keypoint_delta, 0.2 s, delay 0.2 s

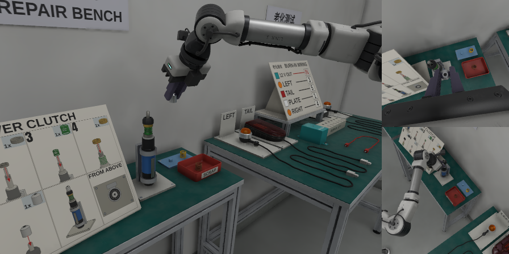R -42 155 705, -37 81 46, 77 -1 64, 20. Camera 1204, 1 33 94, 100 -4 0

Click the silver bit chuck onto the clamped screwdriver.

R434516508515498513484498487
